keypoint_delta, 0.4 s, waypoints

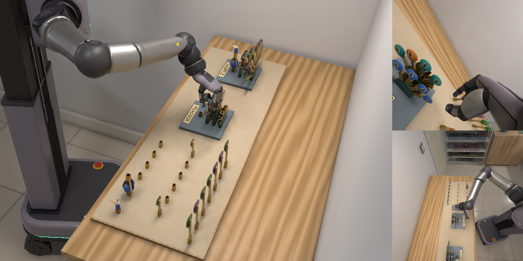R 88 878 1092, -6 99 -16, 92 -1 -39, 9, tips 12 24 104, 13 55 105, 6 36 61, -9 34 55. Base. Camera 1015, 4 67 74, 100 -6 0

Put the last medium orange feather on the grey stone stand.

R472539445487487453479487457t500500500i500500500m500500501r500500500 B500500500
